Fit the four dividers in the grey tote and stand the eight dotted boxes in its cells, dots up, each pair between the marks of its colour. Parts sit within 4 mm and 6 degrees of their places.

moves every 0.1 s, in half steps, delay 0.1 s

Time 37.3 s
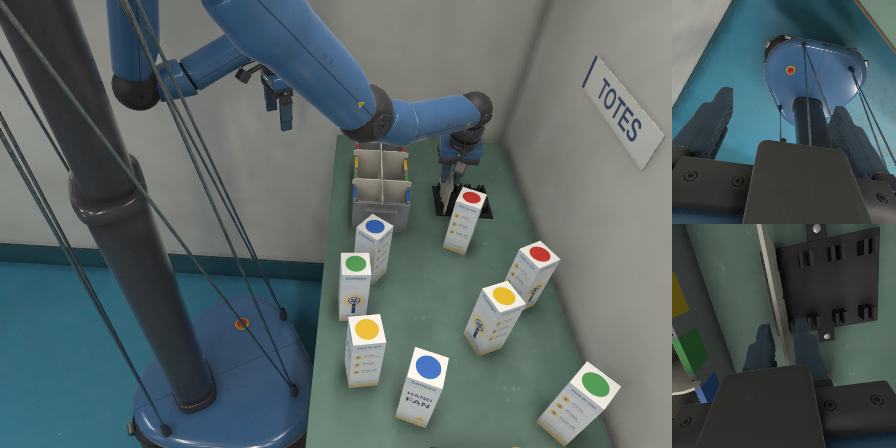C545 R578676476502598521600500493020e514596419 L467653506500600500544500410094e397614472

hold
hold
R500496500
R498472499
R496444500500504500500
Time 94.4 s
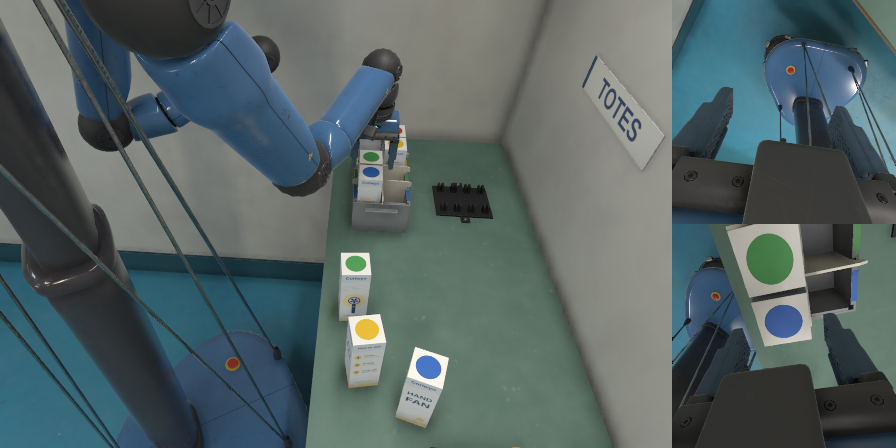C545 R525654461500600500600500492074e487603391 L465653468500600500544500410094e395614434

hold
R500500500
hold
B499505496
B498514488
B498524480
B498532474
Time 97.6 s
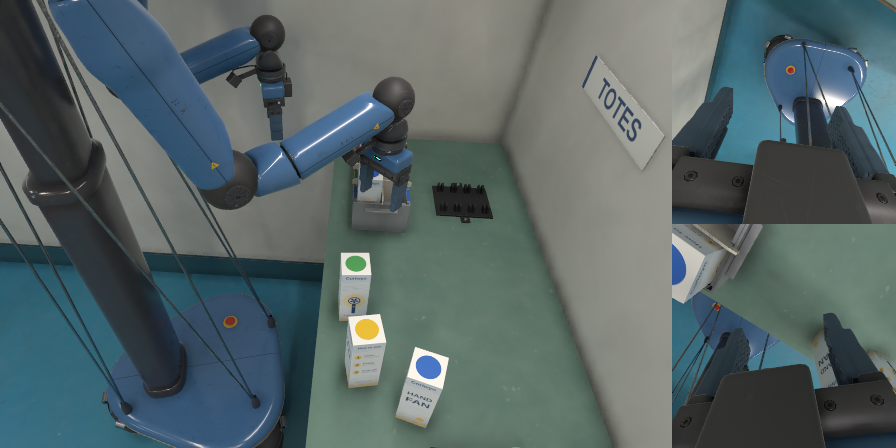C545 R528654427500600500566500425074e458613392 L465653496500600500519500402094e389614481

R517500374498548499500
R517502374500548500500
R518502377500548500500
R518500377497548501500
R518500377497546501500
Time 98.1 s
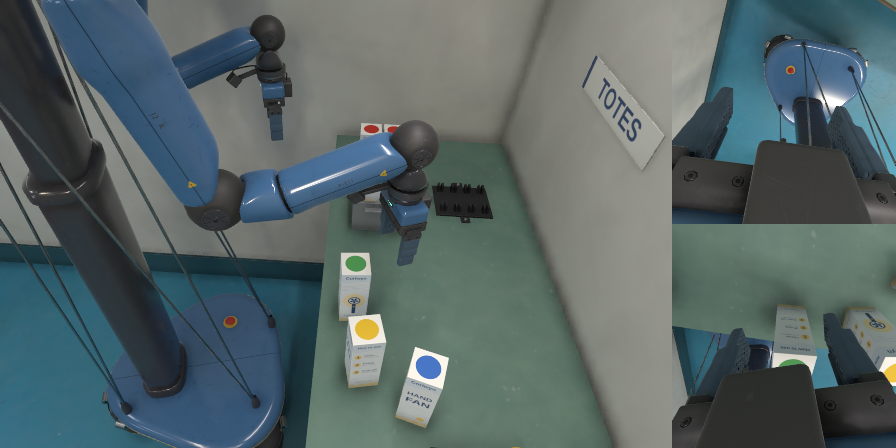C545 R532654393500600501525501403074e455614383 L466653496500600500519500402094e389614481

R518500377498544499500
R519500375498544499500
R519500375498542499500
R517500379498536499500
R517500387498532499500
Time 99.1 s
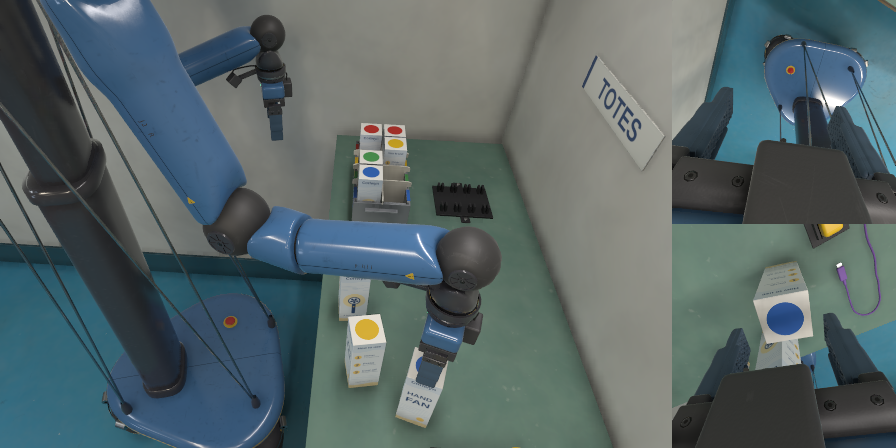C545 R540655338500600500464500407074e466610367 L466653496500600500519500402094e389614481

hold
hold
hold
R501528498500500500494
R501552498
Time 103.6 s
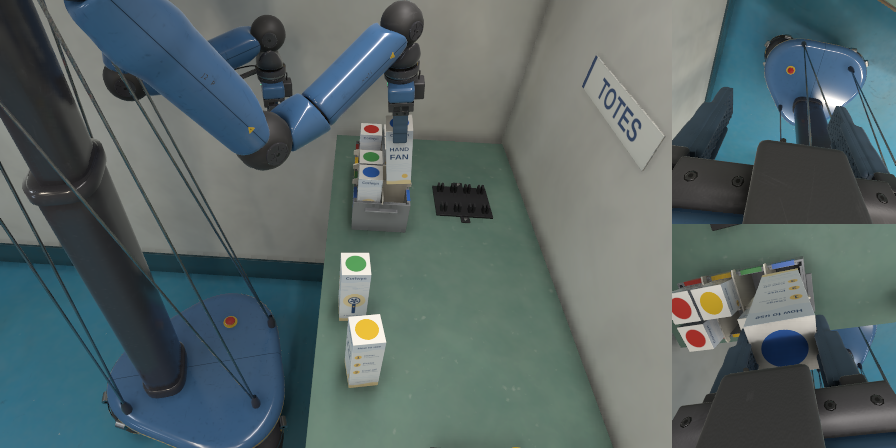C545 R538630458510599507493508401055e471603408 L466653496500600500519500402094e389614481

R515534510491500513500
R513528509493500510500
R506516505495500506500
R501504503
hold
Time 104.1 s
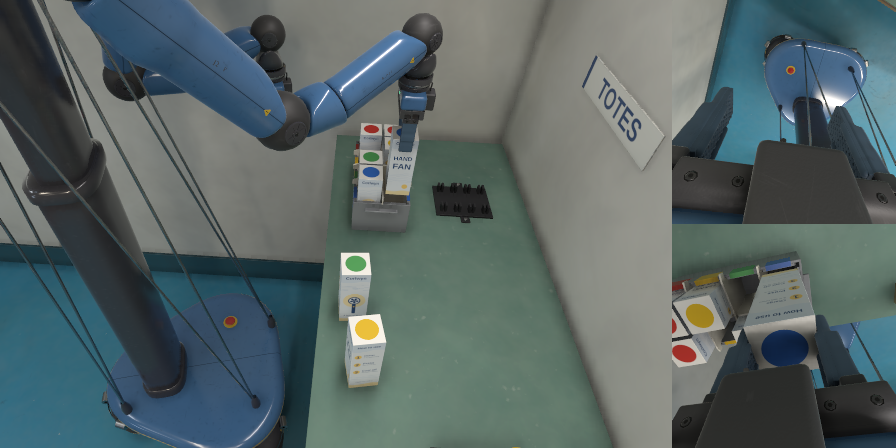C545 R541638460500600500492499400055e479597414 L466653496500600500519500402094e389614481

hold
hold
hold
R500500500
R500502500500498500500
R500504500
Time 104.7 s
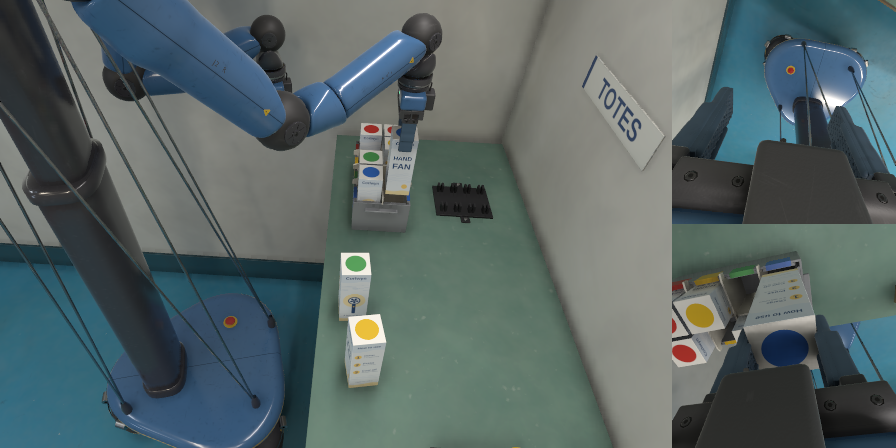C545 R541638460500600500492500400055e479597414 L466653496500600500519500402094e389614481

R499508502
R496516503
R495526502
R496538503
R499548502
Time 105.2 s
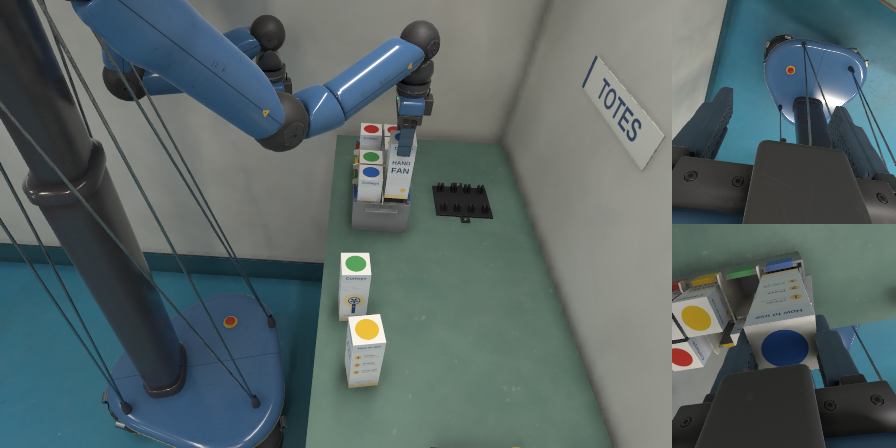C545 R541642460500600500493500400055e478598413 L466653496500600500519500402094e389614481

R501558498
R501564498
R501564498
R500558500
R498544499
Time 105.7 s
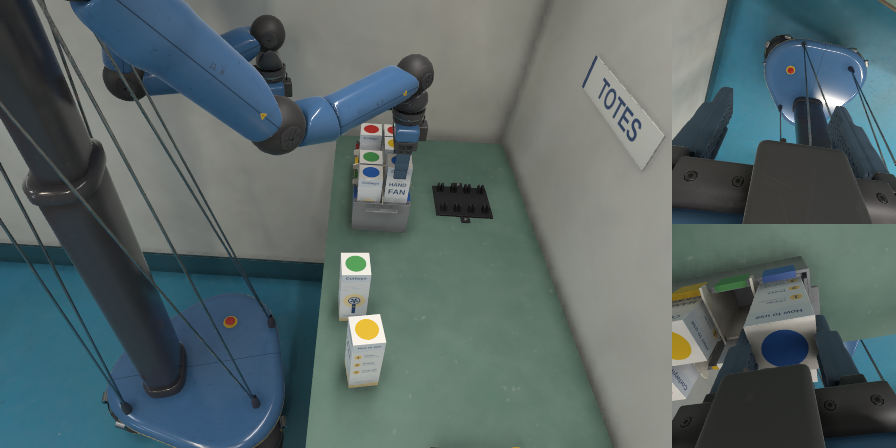C545 R541659460500600500493500400055e477599413 L466653496500600500519500402094e389614481

R500530500
R500514500
R500502500
hold
hold
R498500499500500500519
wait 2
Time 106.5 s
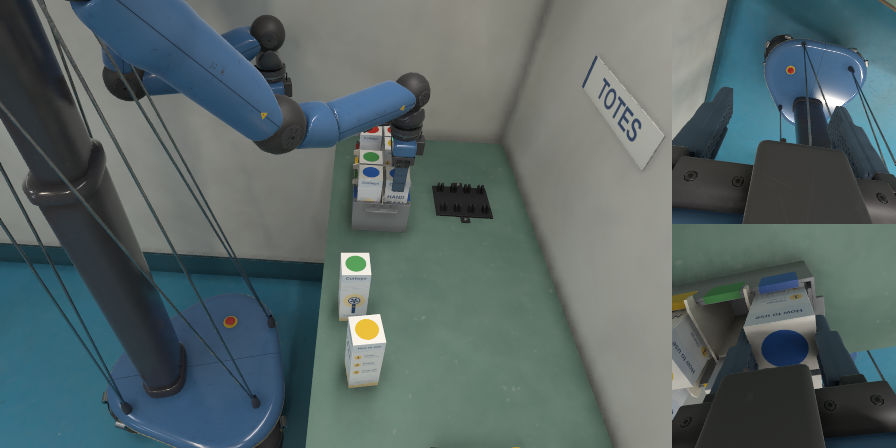C545 R541666460500600500493500400055e477598413 L466653496500600500519500402094e389614481

hold
hold
hold
R500486500
R500462500
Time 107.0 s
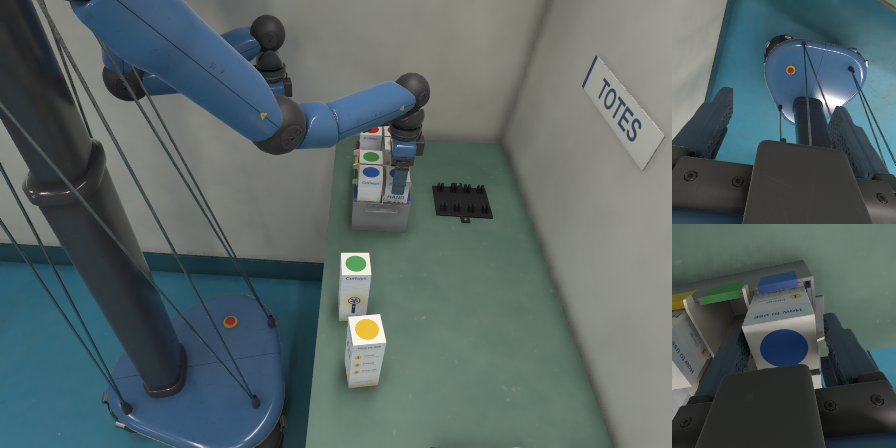C545 R541666460500600500493500400074e477599413 L466653496500600500519500402094e389614481

R497450489
R488456471
R476470445500498500500
R468484418
R460496399500496500500
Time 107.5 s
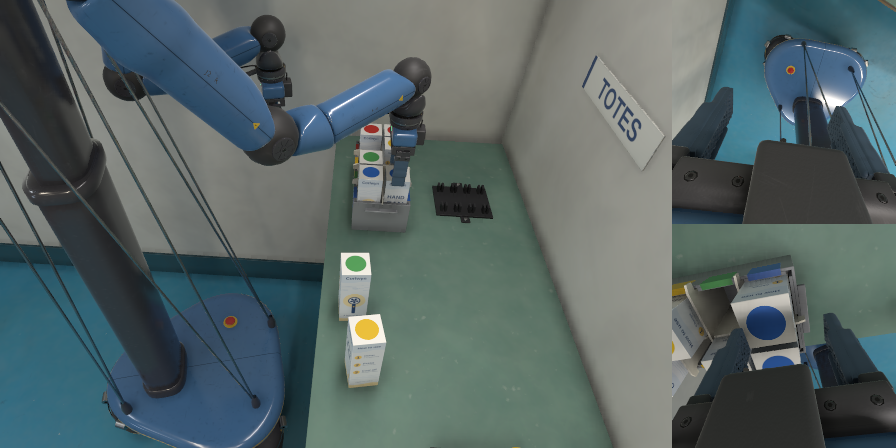C545 R538656454500600500494500400074e473603408 L466653496500600500519500402094e390614481

R456500390
R455500387499496502500
R456500390499496502500
R456500390497496501500
R456500388498496499500
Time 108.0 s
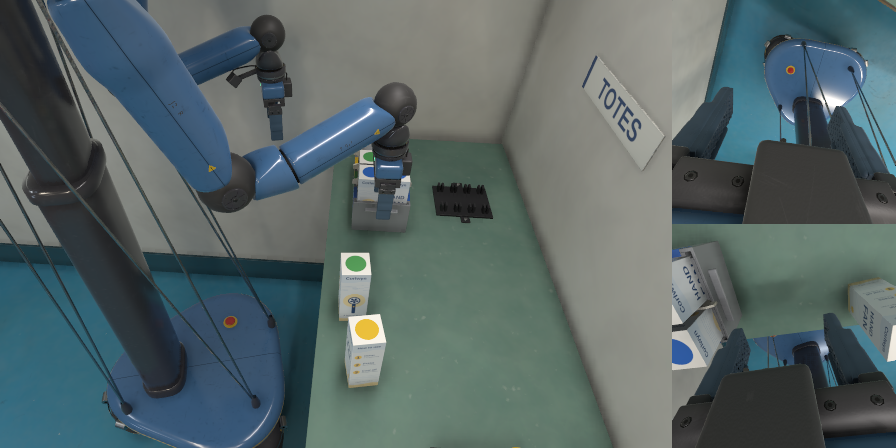C545 R525655421500600501498501400074e452615388 L466653496500600500519500402094e390614481

R456500390500496500500
R457500395499496502500
R464500412
R475500435
R486500461498498499500
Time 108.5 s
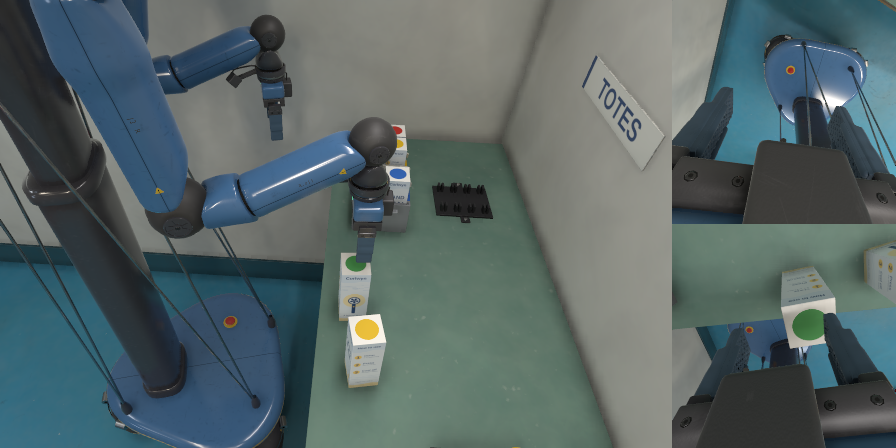C545 R515654396500600501501501400074e439617381 L465653496500600500519500402094e390614481

R494502486
hold
R500500500
hold
R501508498500500500494
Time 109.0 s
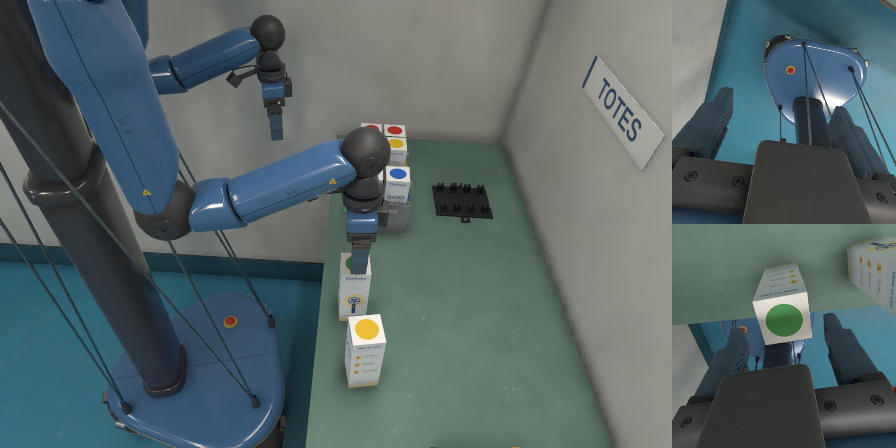C545 R513655391500600500502500400074e436617380 L466653496500600500519500402094e389614481

R501526498
R498538499499502502500
R498536499499502502496
R500526500500500500494
R500510500501500498494
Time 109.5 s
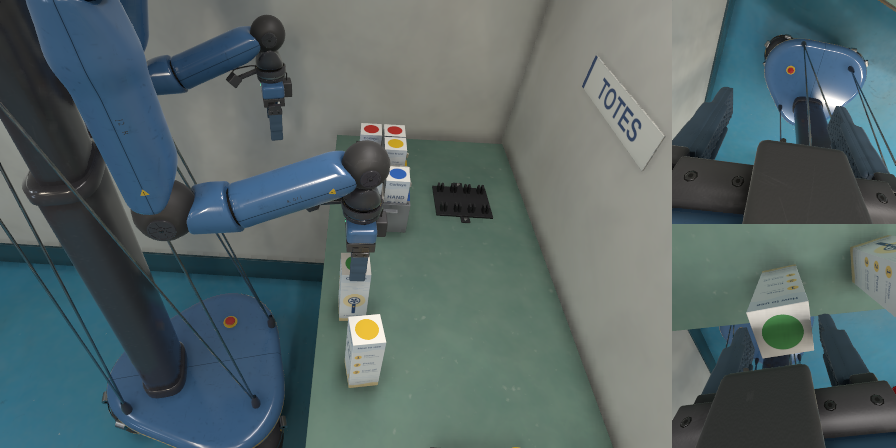C545 R513662391499600500501500400065e435617380 L466653496500600500519500402094e389614481

R500502500501500498494
R500498500500500500494
R500500500500500500494
hold
R495486502500500496500
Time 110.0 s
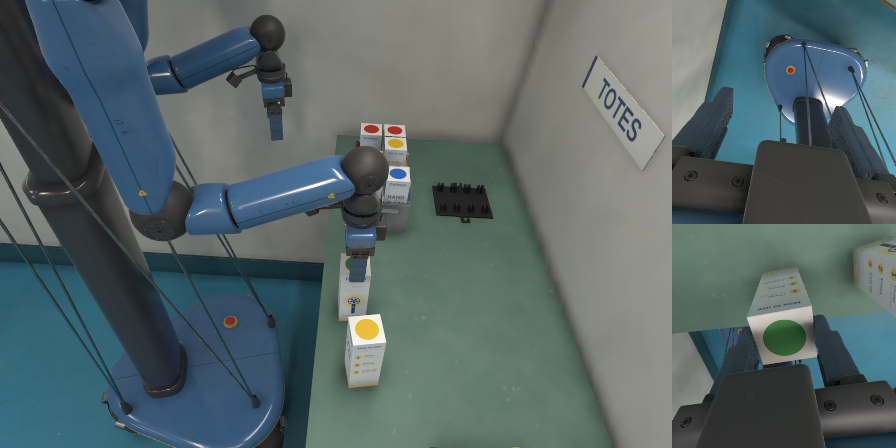C545 R513663391500600500501500400055e435617380 L465653496500600500519500402094e389614481

R486464502502500487500
R482442513505500482504
R489426535505500482500
R500424556506500483500
R507430573509502482500
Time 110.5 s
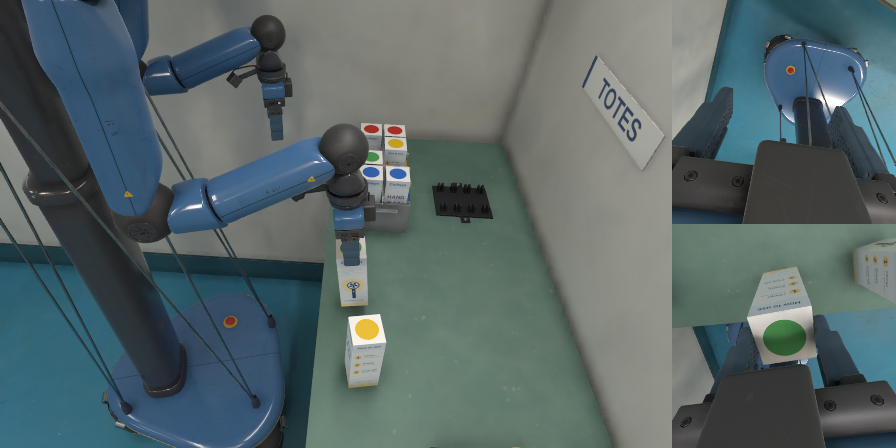C545 R510651395512599502501502400055e428617379 L466653496500600500519500402094e390614481

R511436580511502483500
R511438580514502482500
R512438578516502481500
R513438576518502482500
R514444577519502485500
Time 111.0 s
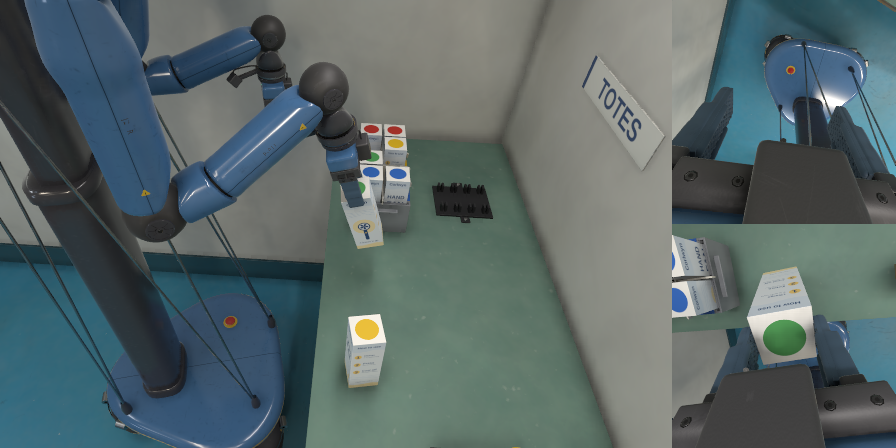C545 R513633416529595512500513401055e432617380 L466653496500600500519500402094e390614481

R515452580519502485500
R521462583518500487500
R527476588520500488500
R530486590517500493500
R532490586511500501500
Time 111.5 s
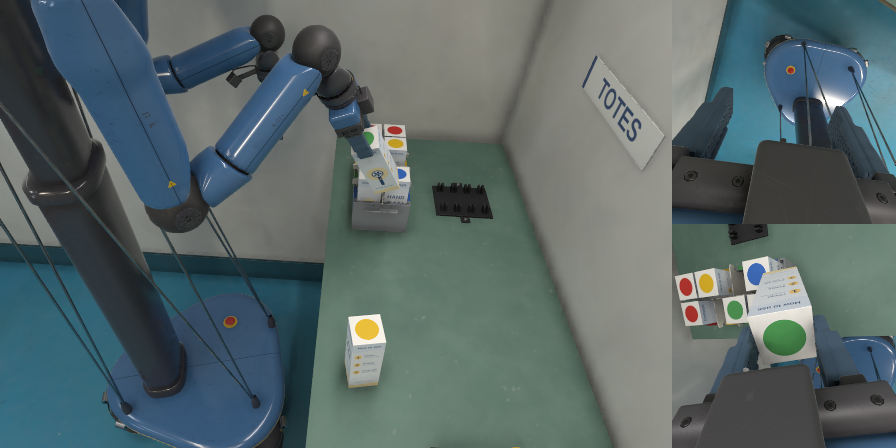C545 R519622441542586529502532405055e442616387 L466653496500600500519500402094e389614481

R541490582499500511500
R549490579486500522500
R553490572480500530500
R549492563478500529500
R537500550482500522500
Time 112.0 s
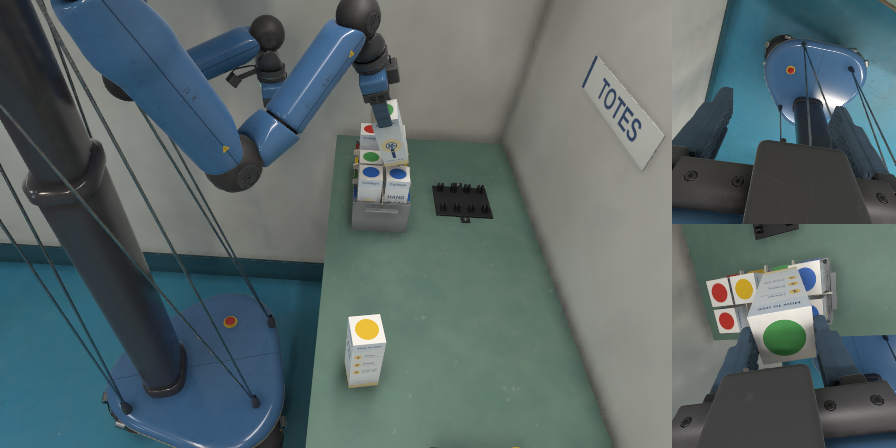C545 R530619461528593523497525403055e463608405 L465653496500600500519500402094e389614481

R525510540488500514500
R519520528492500512500
R517528520492500512500
R516534517489500512500
R519538516488500514500
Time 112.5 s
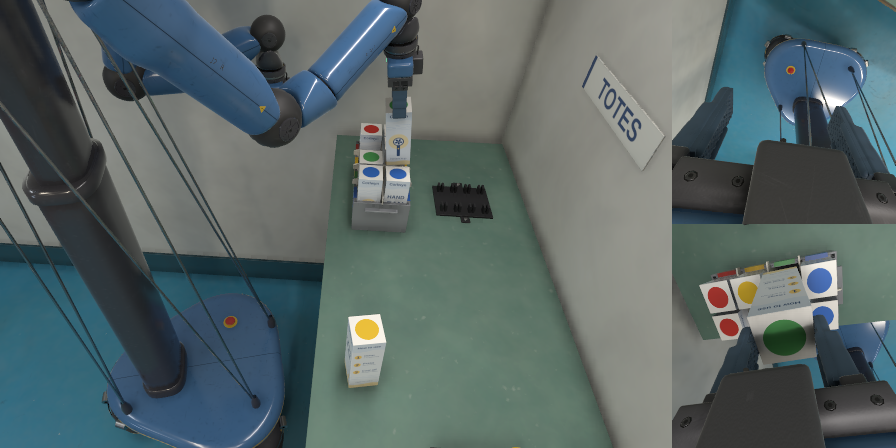C545 R538624472512599510494511401055e476597417 L465653496500600500519500402094e389614481

R519536516489500512500
R515532514490500511500
R509522509494500508500
R504508502
hold
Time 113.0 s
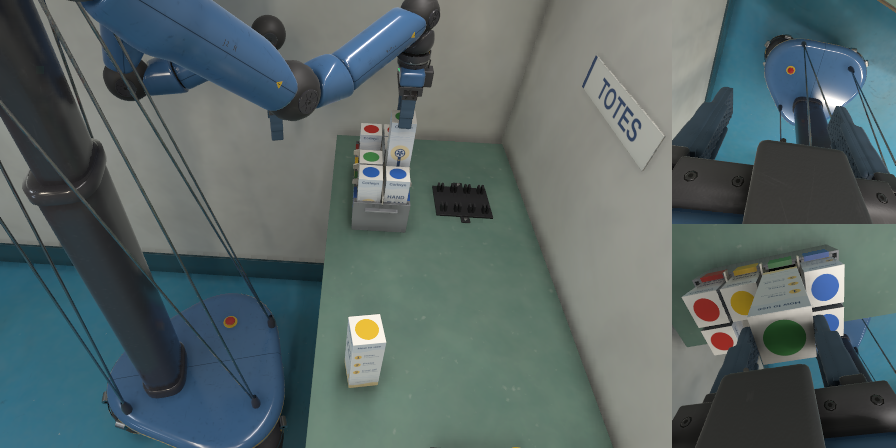C545 R543634476500600500493500400055e483588424 L466653496500600500519500402094e389614481

hold
hold
hold
hold
R499498502
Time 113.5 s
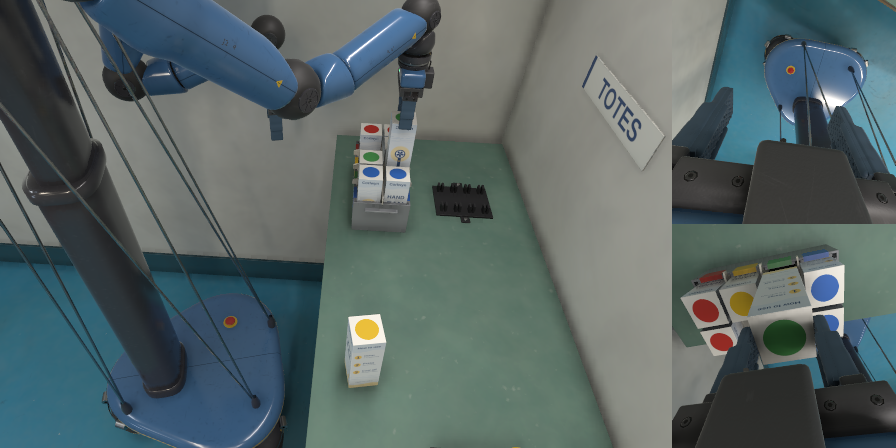C545 R543633475500600500493500400055e483588424 L466653496500600500519500402094e389614481

hold
hold
hold
R498500499
R498502499
R497504501
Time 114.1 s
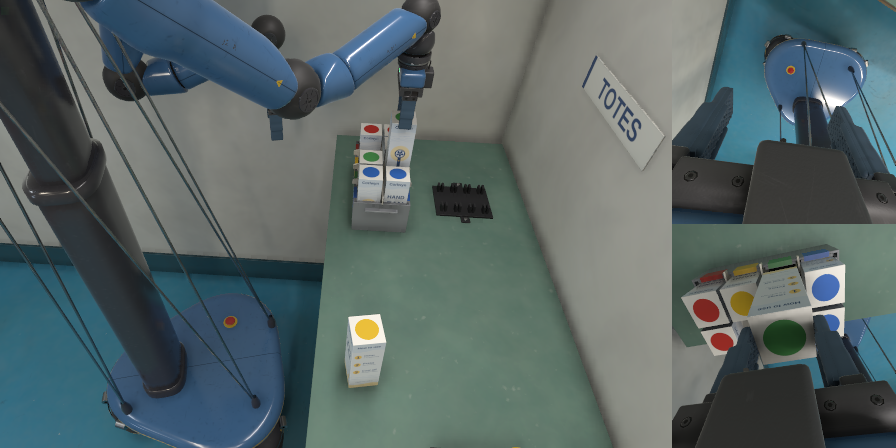C545 R542634476500600500493500400055e483588424 L466653496500600500519500402094e389614481

R497508501
R496516498
R496522498
R497514501
R497504501
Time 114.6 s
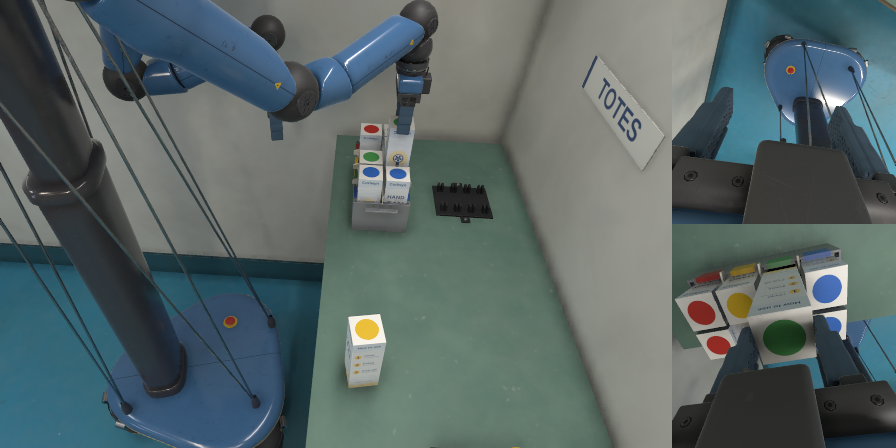C545 R542637476500600500493500400055e482589423 L466653496500600500519500402094e389614481

hold
hold
R500518500
R501540498
R501552498
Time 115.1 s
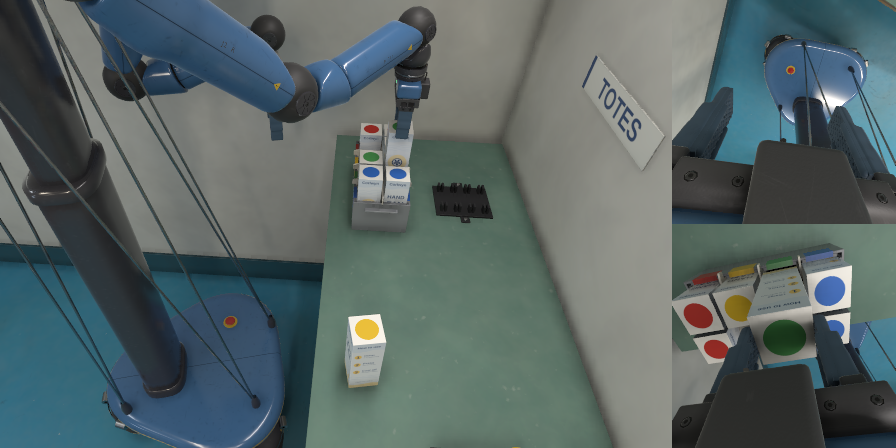C545 R541641476500600500493500400055e482589423 L466653496500600500519500402094e389614481

R500558500
R500558500
R500552500
R500540500
R498528499
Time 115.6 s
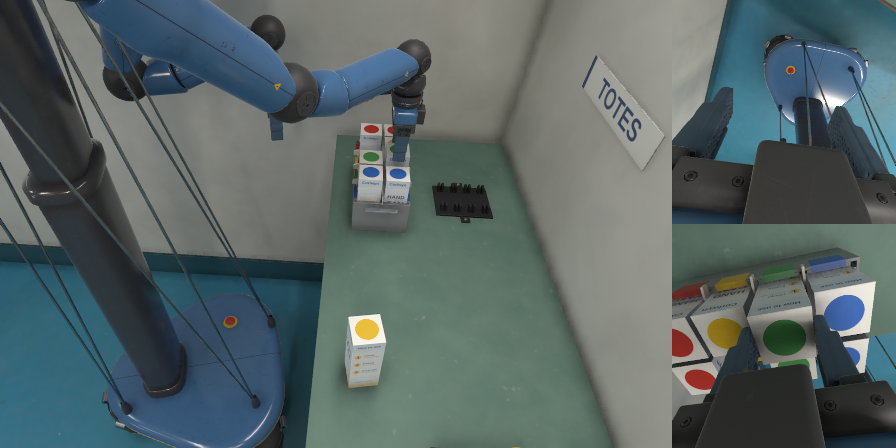C545 R542657476500600500493500400055e482589423 L466653496500600500519500402094e389614481

R500514500
R500502500
hold
hold
R500500500500500500519
hold
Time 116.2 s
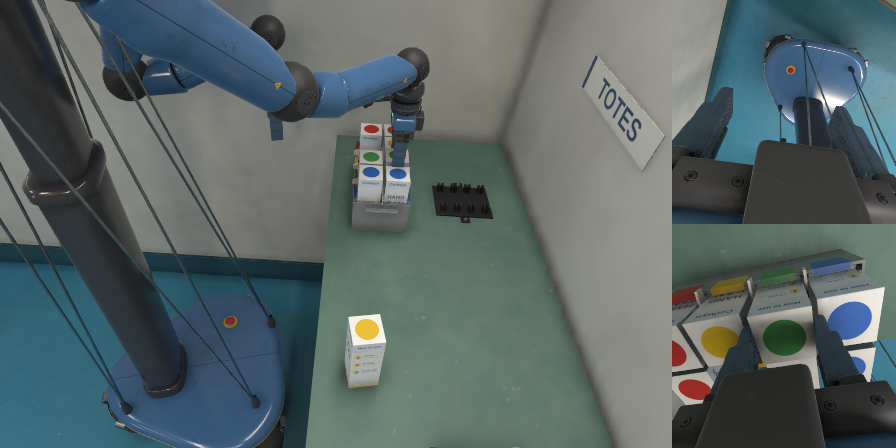C545 R542660476500600500493500400055e482589423 L466653496500600500519500402094e389614481

hold
R498498499
R498498499
hold
R500496500
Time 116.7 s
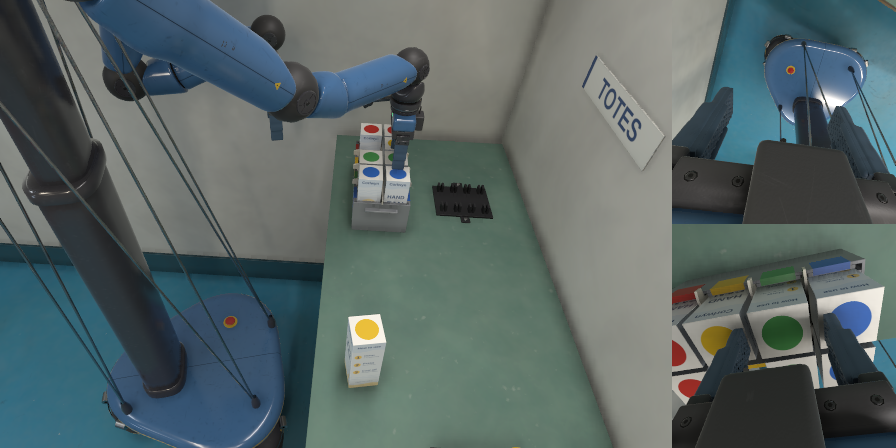C545 R542660476500600500493500400074e482589423 L466653496500600500519500402094e389614481

R499476497
R497458487
R491460461
R485472434500498500500
R480488404500496500500
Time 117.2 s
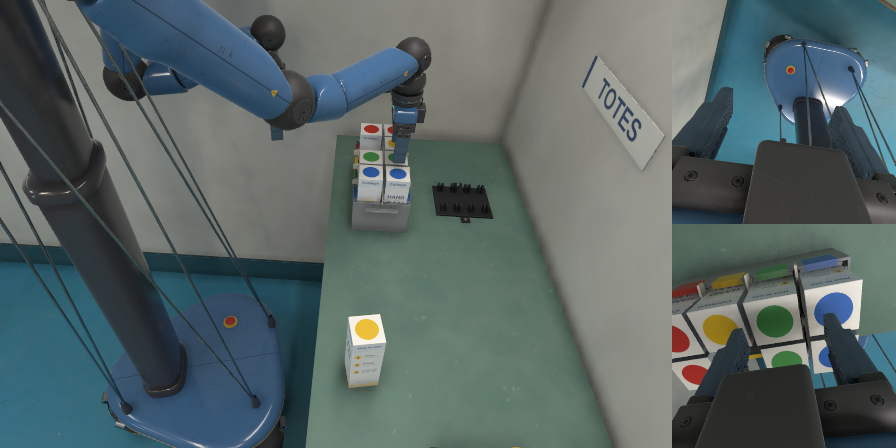C545 R541653472500600500493500400074e480593420 L466653496500600500519500402094e390614481

R476500384497496501500
R475506377497496501500
R475506377499494502500
R473504378499494502500
R473504378500494500500
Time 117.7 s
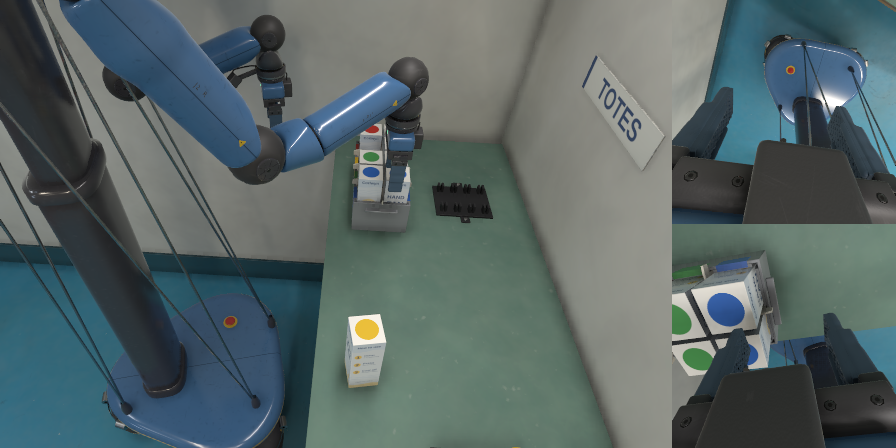C545 R534652438500600500498500400074e465610397 L466653496500600500519500402094e390614481

R475506377498494499500
R475506377497494501500
R474504376499494502500
R473506378499494502500
R474506379498494499500
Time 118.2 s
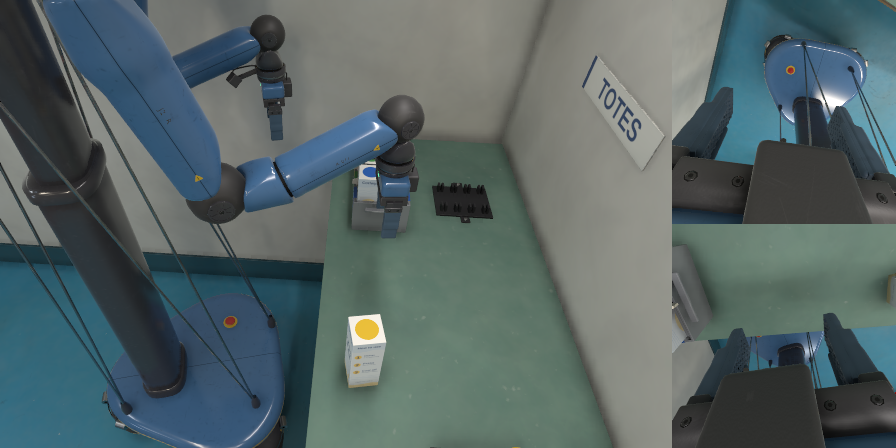C545 R527652408500600501503501400074e453614386 L465653496500600500519500402094e390614481

R475504377498494499500
R475504377497496501500
R474506379497496501500
R475506382497496501500
R478504390498496499500
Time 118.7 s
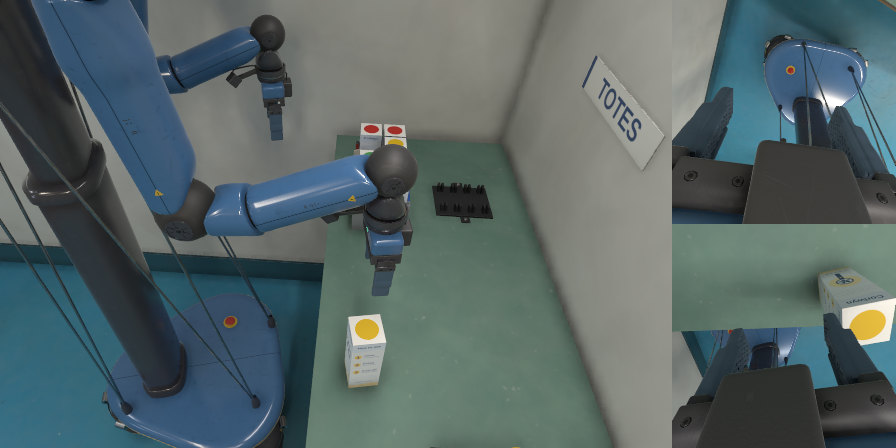C545 R520654375500600500508500400074e443616379 L465653496500600500519500402094e389614481

R481504414500496500500
R487502442
R493502470
R498500490
hold
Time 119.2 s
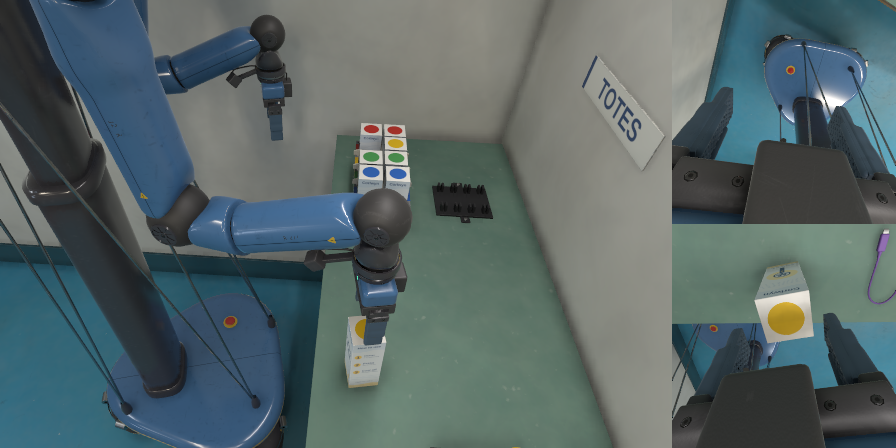C545 R516654355500600501511501401074e442616377 L465653496500600500519500402094e389614481

hold
R501520498498500499494
R501538498
R500540500
R500532500
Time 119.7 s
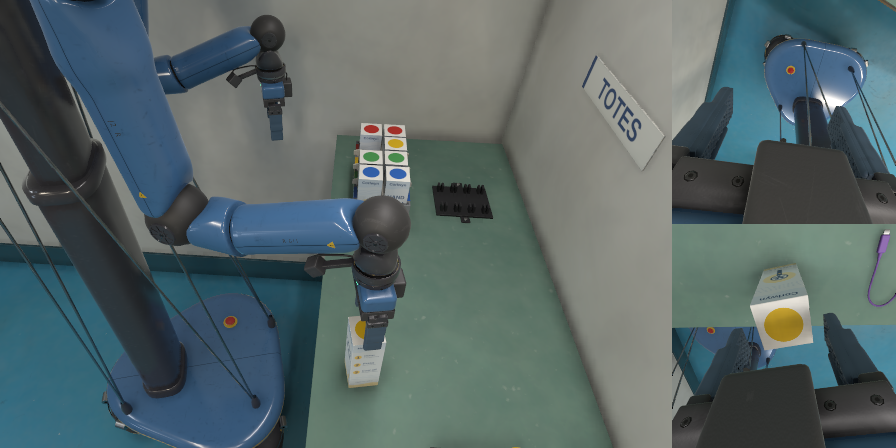C545 R516660355500600500511500401073e441617378 L466653496500600500519500402094e389614481

R500518500500500500494
hold
R500498500500500500494
hold
R500498500500500500496
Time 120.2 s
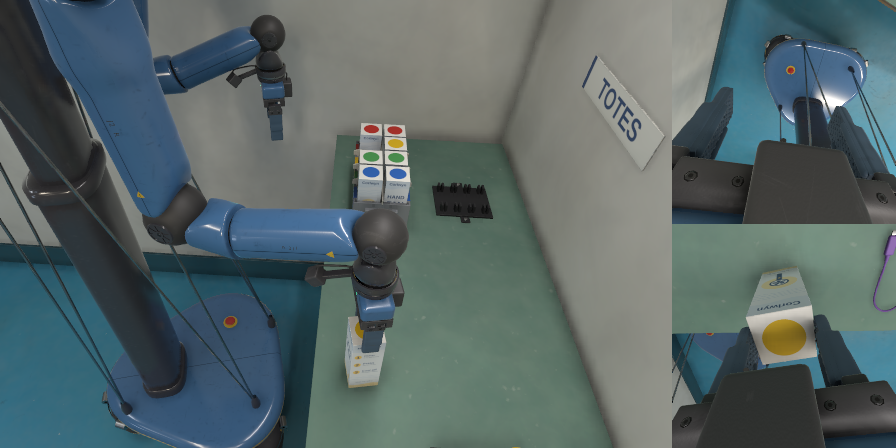C545 R516663355500600500511500401056e440617378 L466653496500600500519500402094e389614481

hold
R500500500500500500495
R500494500
R500474504
R500450513499500497504
R497438541498502495500
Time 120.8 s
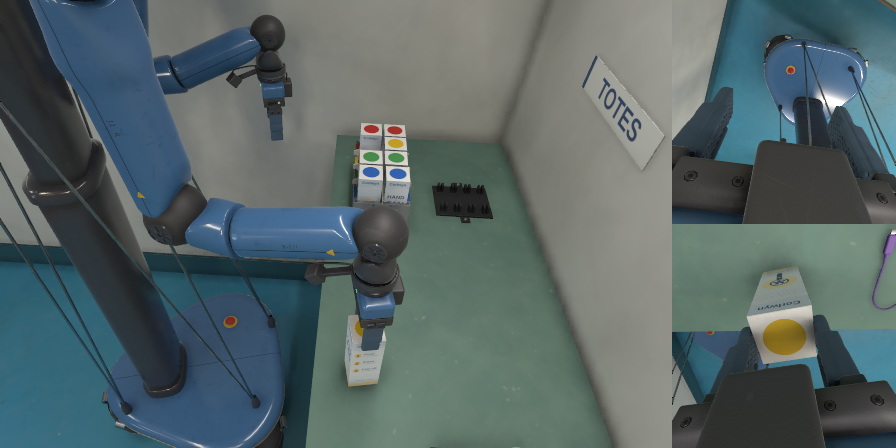C545 R516659356500600500511500401055e441617378 L466653496500600500519500402094e389614481

R493438571500502491500
R489444596500502487500
R485450609502504483500
R484454611506504483500
R485456607508504484500
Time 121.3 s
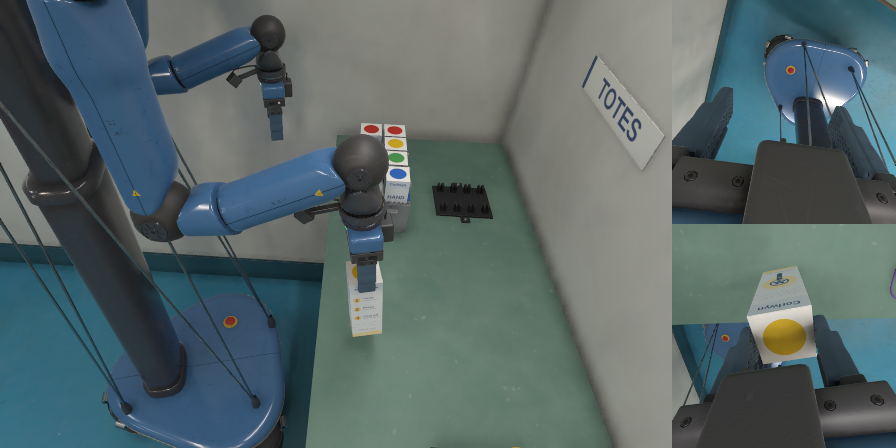C545 R514645376511599499508498400055e434617380 L466653496500600500519500402094e390614481

R487456604510504485500
R490456603513504484500
R491458601514504485500
R491460597518504487500
R492460595521502486500
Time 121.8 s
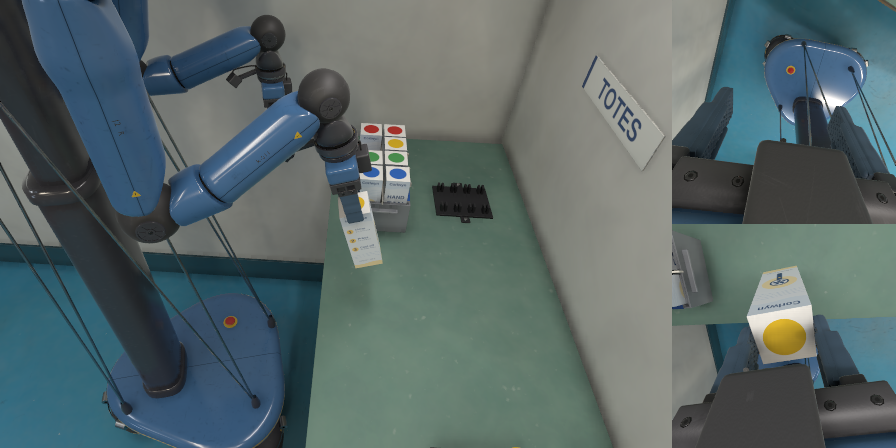C545 R511632407527596508504508400055e431617379 L466653496500600500519500402094e390614481

R492460595521502486500
R495464594522502489500
R498470596522502491500
R503478600522502493500
R506486602521502495500
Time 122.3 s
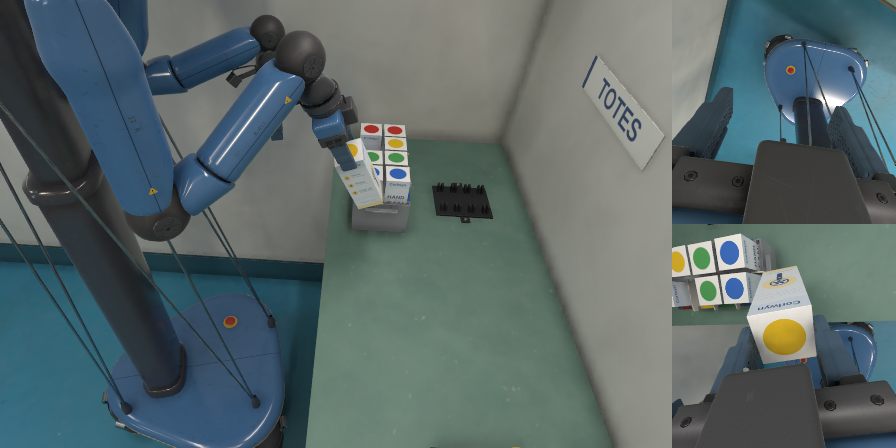C545 R509623430537590524504524403055e434617380 L465653496500600500519500402094e389614481

R507492605520502497500
R510496604518500500500
R512496594512500504500
R519494586504500509500
R529490589490500520500
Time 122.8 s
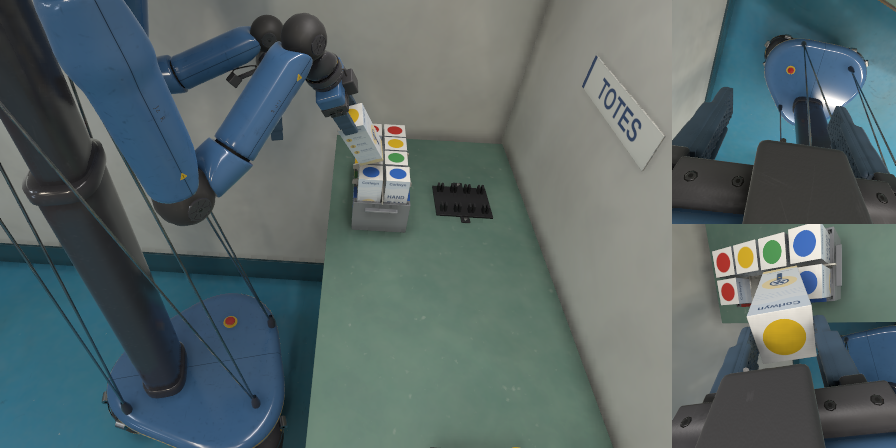C545 R511621458538585537503539408055e442616389 L466653496500600500519500402094e389614481

R538486592476500528500
R538488584475502527500
R531496572477502522500
R521506556484500514500
R513514540490500511500
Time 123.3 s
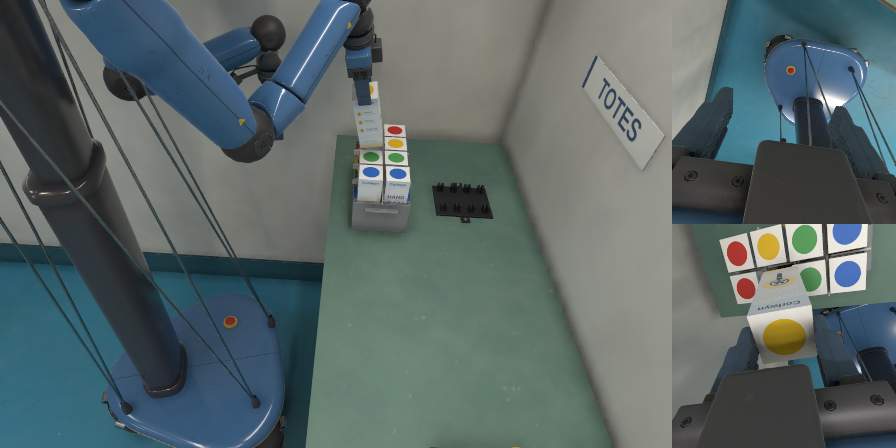C545 R520619481517597520495521402055e465603417 L466653496500600500519500402094e389614481

R511526526490500511500
R514532521488500510500
R515536519488500510500
R517538520487500511500
R515536519487500511500
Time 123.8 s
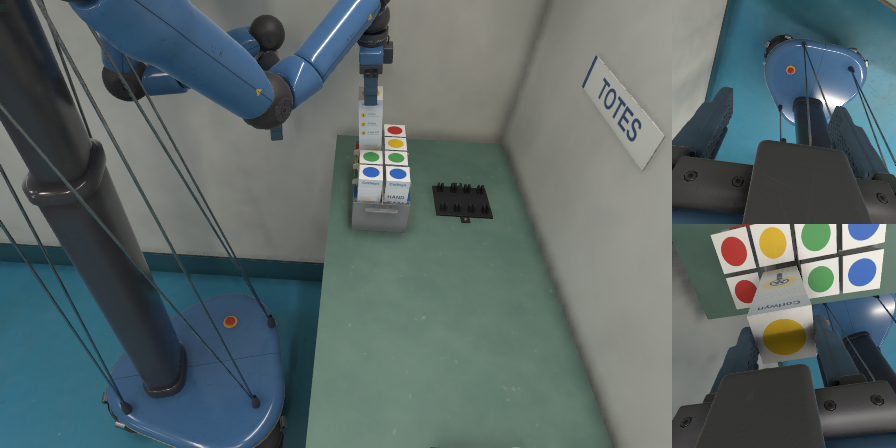C545 R524628490506600507493507400055e473592428 L465653496500600500519500402094e389614481

R511530514489500508500
R505516507494500504500
hold
hold
hold
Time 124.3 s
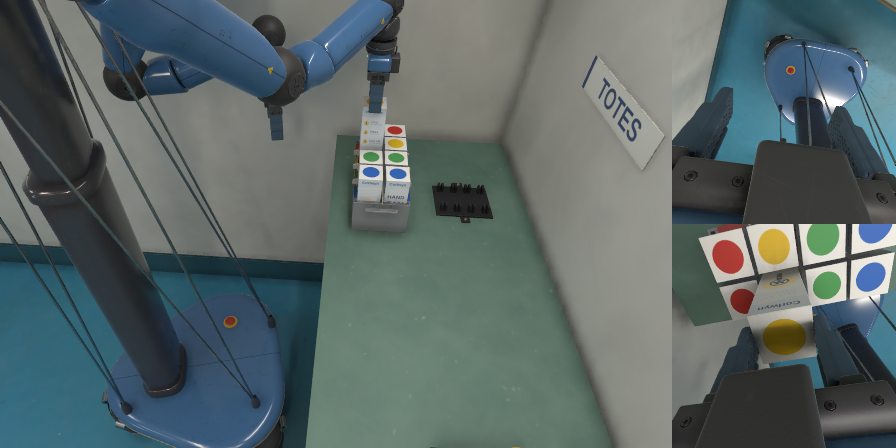C545 R527634493500600500493500400055e476587432 L466653496500600500519500402094e389614481

hold
R498500499
R498502499500498500500
R498504499
R498508499
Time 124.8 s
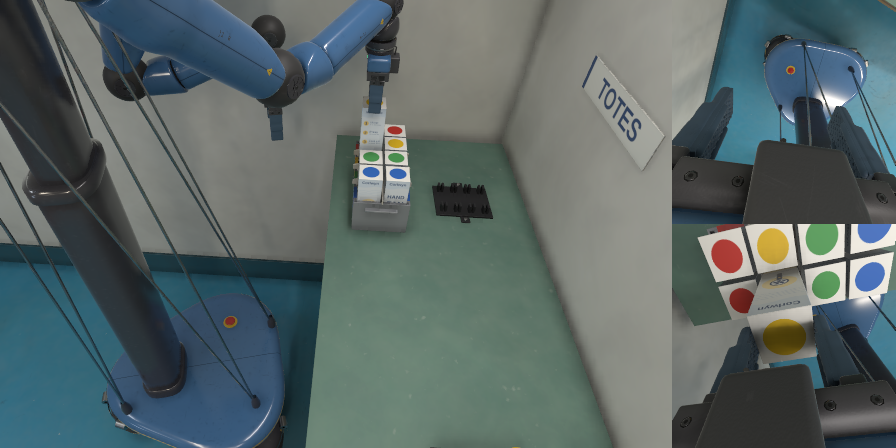C545 R527634492500600500493500400055e476587432 L466653496500600500519500402094e389614481

R501516498
R503526499
R503536499
R500544500
R500552500
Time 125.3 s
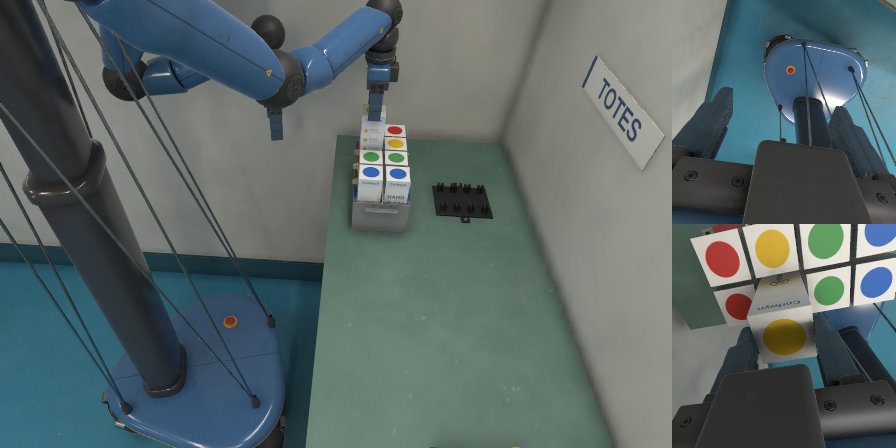C545 R527640492500600500494500400055e476588431 L466653496500600500519500402094e389614481

R498558499
R498558499
R498552499
R500540500
R500528500
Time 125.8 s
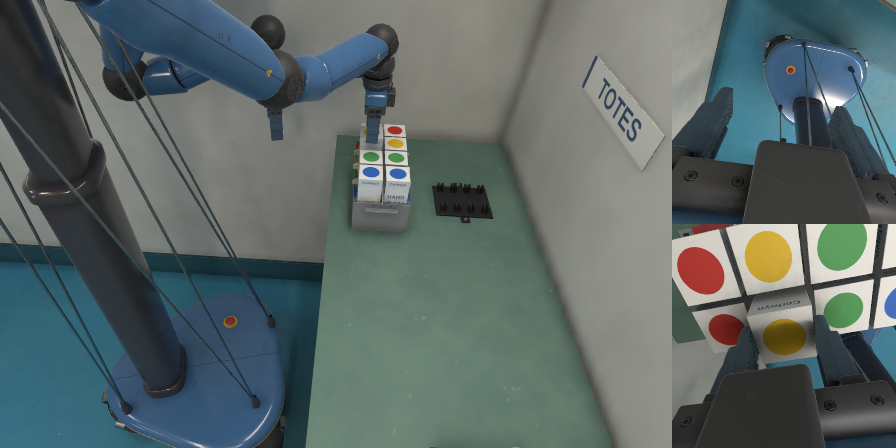C545 R527656492500600500493500400055e476588431 L466653496500600500519500402094e389614481

R500512500
hold
hold
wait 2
R500500500500500500519
hold
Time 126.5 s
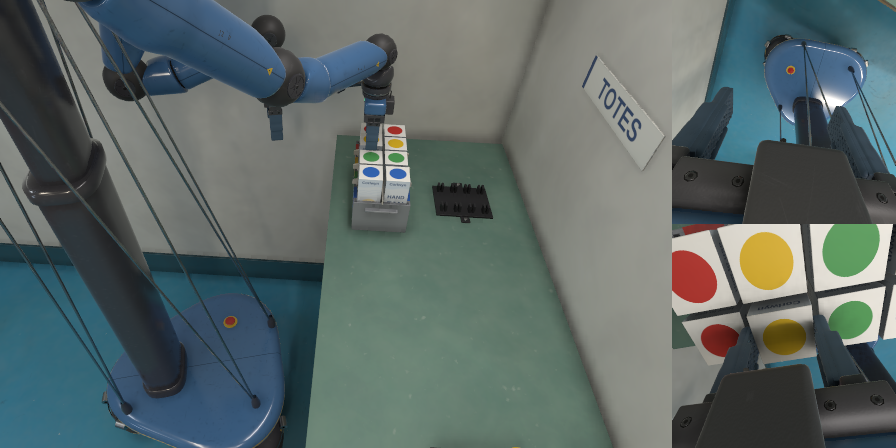C545 R527660492500600500493500400055e476587432 L466653496500600500519500402094e389614481

hold
hold
hold
hold
R498488499
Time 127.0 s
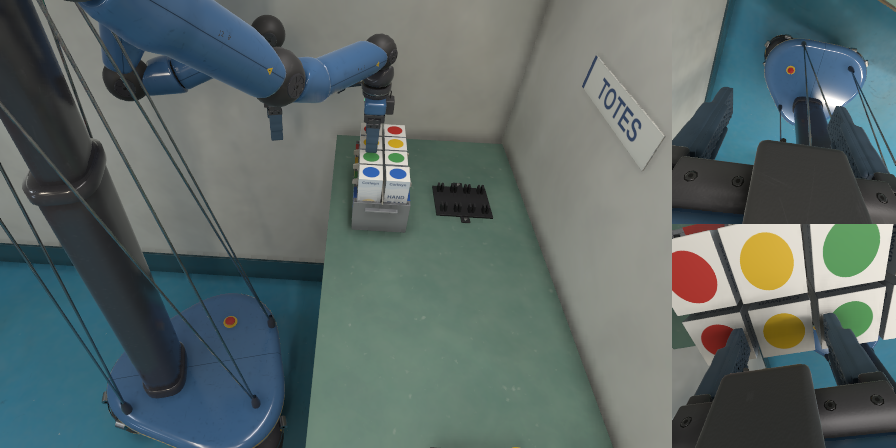C545 R527660492500600500493500400074e476587432 L466653496500600500519500402094e389614481

R496466495
R484454483
R466460460
R447472437499500502520
R430482417
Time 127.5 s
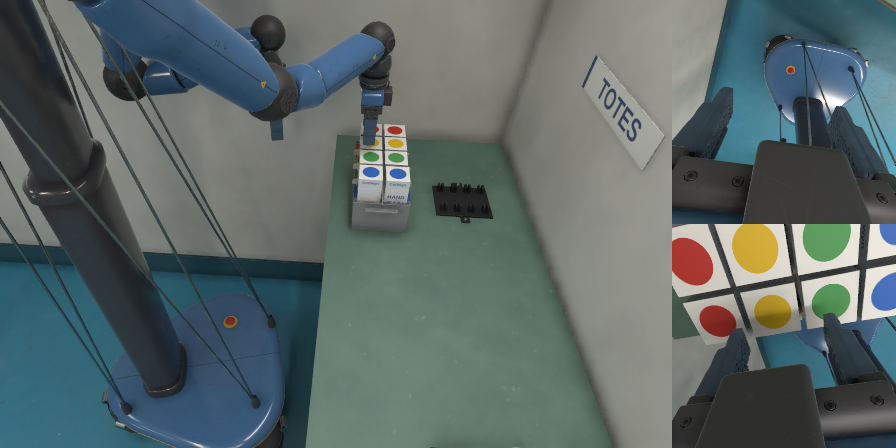C545 R523651488501600500493500400074e472594426 L466653496500600500519500402094e390614481

R426488408
R427492411
R437494425
R454496445
R473498468
